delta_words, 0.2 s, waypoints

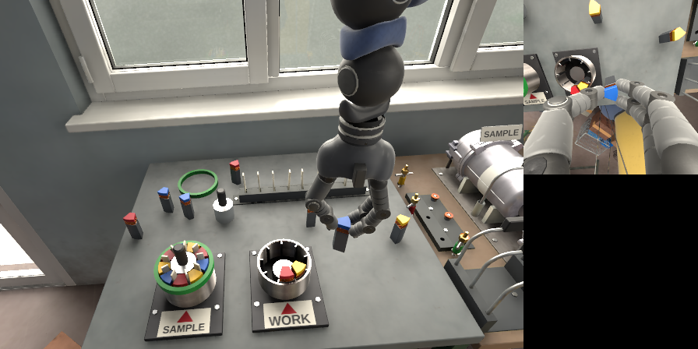R 130 411 368, 1 100 0, 100 -1 -9, 15, tips 0 -20 176, 15 17 178, -15 18 178. Base. Camera 593, -2 63 77, 100 4 0

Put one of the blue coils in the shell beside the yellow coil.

R left 51 down 2 cw 1 tipleft 1 close 15t500514494i500488495m500489496 B500500500
